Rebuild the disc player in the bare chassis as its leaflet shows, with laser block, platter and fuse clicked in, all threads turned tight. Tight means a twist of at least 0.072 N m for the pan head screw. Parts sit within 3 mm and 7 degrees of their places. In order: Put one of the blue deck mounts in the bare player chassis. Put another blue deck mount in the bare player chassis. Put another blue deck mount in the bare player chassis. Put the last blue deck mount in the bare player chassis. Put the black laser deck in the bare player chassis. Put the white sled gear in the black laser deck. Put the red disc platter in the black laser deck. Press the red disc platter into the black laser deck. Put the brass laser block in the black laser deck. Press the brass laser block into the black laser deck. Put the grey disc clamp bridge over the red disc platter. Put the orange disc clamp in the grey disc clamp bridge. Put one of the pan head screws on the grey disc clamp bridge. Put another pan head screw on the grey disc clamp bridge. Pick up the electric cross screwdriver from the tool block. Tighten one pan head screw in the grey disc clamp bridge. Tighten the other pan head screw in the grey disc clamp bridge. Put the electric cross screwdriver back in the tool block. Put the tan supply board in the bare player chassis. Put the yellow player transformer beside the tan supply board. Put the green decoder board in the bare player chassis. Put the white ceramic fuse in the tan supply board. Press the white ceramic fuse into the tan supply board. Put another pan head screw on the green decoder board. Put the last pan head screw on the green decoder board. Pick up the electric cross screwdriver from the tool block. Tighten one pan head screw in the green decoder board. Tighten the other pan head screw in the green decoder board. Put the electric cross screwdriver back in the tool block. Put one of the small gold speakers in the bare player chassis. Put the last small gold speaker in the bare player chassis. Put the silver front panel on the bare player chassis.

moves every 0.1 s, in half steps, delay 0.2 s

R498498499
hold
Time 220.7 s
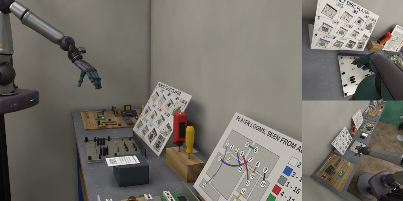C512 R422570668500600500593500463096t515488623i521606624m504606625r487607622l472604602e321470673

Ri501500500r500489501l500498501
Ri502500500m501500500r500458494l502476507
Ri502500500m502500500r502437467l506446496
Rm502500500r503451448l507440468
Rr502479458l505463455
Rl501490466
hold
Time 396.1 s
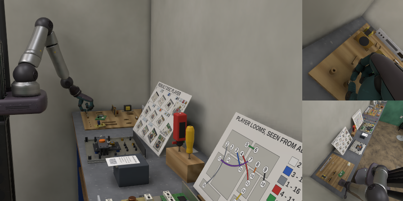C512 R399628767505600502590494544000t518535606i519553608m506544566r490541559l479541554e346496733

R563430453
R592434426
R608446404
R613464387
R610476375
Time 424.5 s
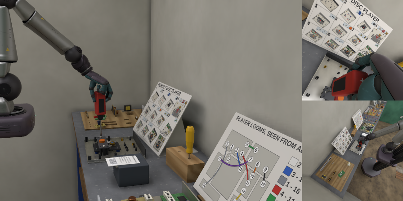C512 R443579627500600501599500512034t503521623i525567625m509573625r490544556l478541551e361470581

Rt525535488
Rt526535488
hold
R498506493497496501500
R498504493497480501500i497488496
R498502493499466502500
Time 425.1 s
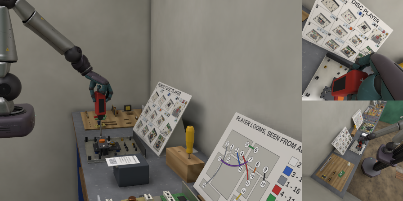C512 R443579627500600501599500514035t505521623i525568625m508573625r490544556l478541551e361470581

R497502495499462502500
R499500496499462502500
R499500497499462502500
R499498497499462502500t518535488i497484496m499482494
R499496497502462501500
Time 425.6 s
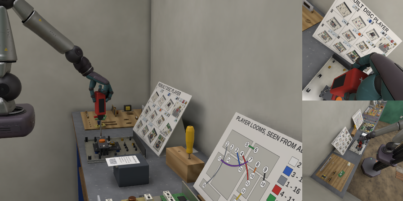C512 R443579626499600499593501538036t513520624i524570625m506572625r490544556l478541551e360470580

R499496497502468501500m499484495
R501496498503478499500
Rt508534488m499486495
hold
Rt505534488i499482495m500488495
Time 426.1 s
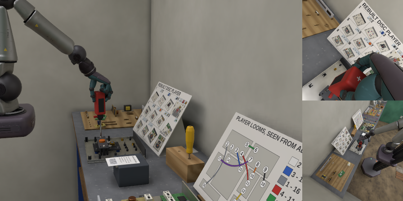C512 R443578626499600499581501559035t523520624i522571625m504569625r490544556l478541551e361470580

R499496497500504500500t504534489
hold
Rt502534489
hold
hold
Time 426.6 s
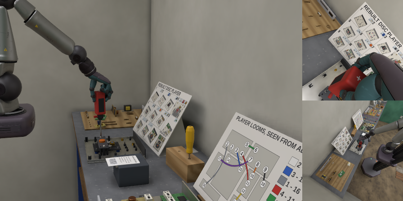C512 R443578627499600499581501559035t522520624i523572625m504569625r490544556l478541551e361470580

Rt501533489
hold
hold
R499496497502498501500t500533489
R499496497502496501500
hold
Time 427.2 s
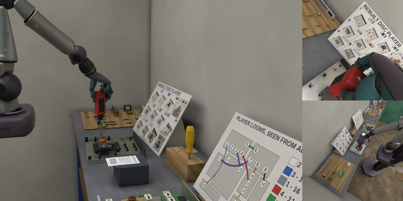C512 R443578626499600499581501559036t520520624i523572625m504570625r490544556l478541551e361470580

R499496497500496500500t499533489m501487495
hold
hold
hold
Rt499533489i499483495m500486495
